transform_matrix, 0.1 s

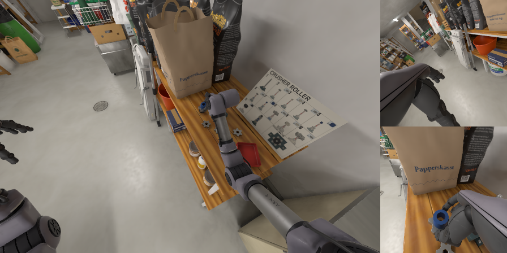R 669 -285 127, 20 42 -88, 82 -56 -8, 21, tips 13 22 124, 23 72 126, 5 45 63, -12 42 56, -28 40 51. L 592 425 310, 0 0 -100, -100 0 0, 96, tips 15 12 123, 26 -105 124, 5 -106 125, -16 -106 122, -40 -102 103. Base. Camera 226 -25 682, 52 -20 -83, -36 -93 0
right matrix: 0.534 0.822 0.200 0.669 0.710 -0.564 0.422 -0.285 0.459 -0.083 -0.884 0.127; gripper: 0.021; thumb: 0.013 0.022 0.124; index: 0.023 0.072 0.126; middle: 0.005 0.045 0.063; ring: -0.012 0.042 0.056; little: -0.028 0.040 0.051
left matrix: 0.000 -1.000 0.000 0.592 -1.000 0.000 0.001 0.425 -0.001 0.000 -1.000 0.310; gripper: 0.096; thumb: 0.015 0.012 0.123; index: 0.026 -0.105 0.124; middle: 0.005 -0.106 0.125; ring: -0.016 -0.106 0.122; little: -0.040 -0.102 0.103
base: 0.000 0.000 0.000

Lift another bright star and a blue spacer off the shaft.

right matrix: 0.533 0.821 0.203 0.675 0.709 -0.565 0.422 -0.259 0.461 -0.081 -0.884 0.080; gripper: 0.006; thumb: 0.020 0.050 0.116; index: 0.021 0.043 0.116
left matrix: 0.000 -1.000 0.000 0.592 -1.000 0.000 0.000 0.425 0.000 0.000 -1.000 0.310
